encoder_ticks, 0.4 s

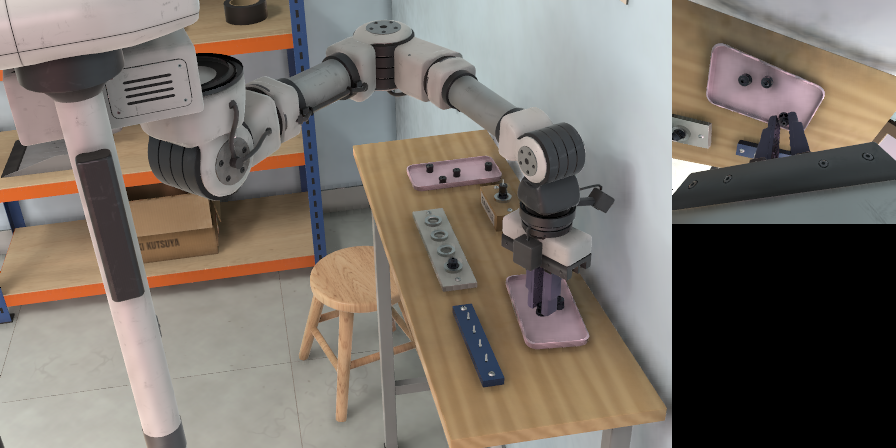R joints -35 92 93 118 90 86 78, 637 -176 846, 0 0 -100, 33 -94 1, 14. Torso joints 601. Base. Camera 120 -1015 1579, 23 82 -52, 95 -31 -7
1650,3092,3105,3386,3073,3030,2937,14,601,0,0,2048

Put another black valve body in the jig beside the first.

1525,3122,3054,3462,3022,3056,2986,10,601,0,0,2048
